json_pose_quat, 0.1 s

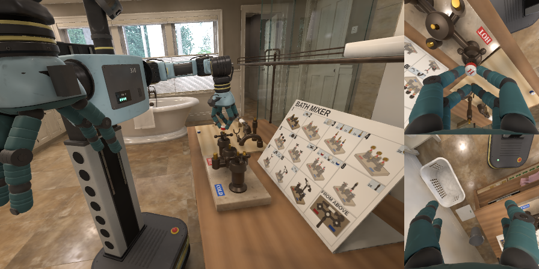R 345 -429 304, 0 0 -100, 0 100 0, 112, tips 19 -66 131, 19 66 131, -19 66 131, -19 -66 131. L 458 113 189, 4 10 -99, -93 36 0, 16, tips 19 14 131, 19 -18 131, -19 -7 128, -19 7 128. Base. Camera 586 -578 416, -30 89 -36, 95 29 -7
{"right": {"position": [0.345, -0.429, 0.304], "rotation": [0.001, 0.000, -1.000, -0.001], "gripper": 0.112, "thumb": [0.019, -0.066, 0.131], "index": [0.019, 0.066, 0.131], "middle": [-0.019, 0.066, 0.131], "ring": [-0.019, -0.066, 0.131]}, "left": {"position": [0.458, 0.113, 0.189], "rotation": [0.044, -0.563, 0.825, 0.029], "gripper": 0.016, "thumb": [0.019, 0.014, 0.131], "index": [0.019, -0.018, 0.131], "middle": [-0.019, -0.007, 0.128], "ring": [-0.019, 0.007, 0.128]}, "base": [0.000, 0.000, 0.000]}

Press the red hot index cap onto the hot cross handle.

{"right": {"position": [0.344, -0.429, 0.304]}, "left": {"position": [0.457, 0.114, 0.189], "gripper": 0.001, "thumb": [0.019, 0.007, 0.128], "index": [0.019, -0.005, 0.127], "middle": [-0.019, -0.004, 0.127], "ring": [-0.019, 0.004, 0.127]}}
